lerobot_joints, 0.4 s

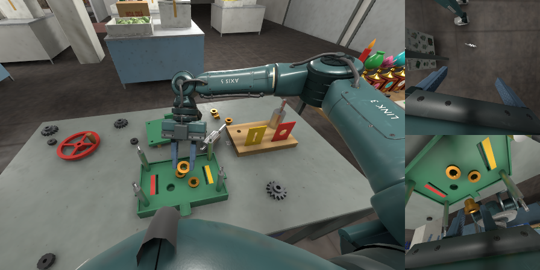R joints 93 20 -100 89 -51 85 -97, 360 -14 945, -55 17 -82, -32 -95 2, 36. L joints 93 129 -114 62 100 -87 7, -60 692 832, -9 -29 -95, -96 26 1, 110. Torso joints 371. Base. Head -12 45. Camera 109 -16 1302, 70 -14 -70, -20 -98 0
{"right_j1.pos": 93.4, "right_j2.pos": 20.2, "right_j3.pos": -100.3, "right_j4.pos": 89.1, "right_j5.pos": -51.3, "right_j6.pos": 85.4, "right_j7.pos": -96.9, "right_grip.pos": 33, "left_j1.pos": 92.5, "left_j2.pos": 128.8, "left_j3.pos": -113.8, "left_j4.pos": 62.3, "left_j5.pos": 100.5, "left_j6.pos": -87.4, "left_j7.pos": 6.8, "left_grip.pos": 100, "t1.pos": 371.3, "forward.pos": 0.0, "left.pos": 0.0, "turn_left.pos": 0.0, "pan.pos": -11.6, "tilt.pos": 44.7}

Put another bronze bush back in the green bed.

{"right_j1.pos": 83.6, "right_j2.pos": 8.6, "right_j3.pos": -100.8, "right_j4.pos": 72.8, "right_j5.pos": -51.3, "right_j6.pos": 87.7, "right_j7.pos": -106.7, "right_grip.pos": 29, "left_j1.pos": 92.5, "left_j2.pos": 128.9, "left_j3.pos": -113.8, "left_j4.pos": 62.4, "left_j5.pos": 100.5, "left_j6.pos": -87.4, "left_j7.pos": 6.8, "left_grip.pos": 100, "t1.pos": 371.6, "forward.pos": 0.0, "left.pos": 0.0, "turn_left.pos": 0.0, "pan.pos": -11.5, "tilt.pos": 44.7}
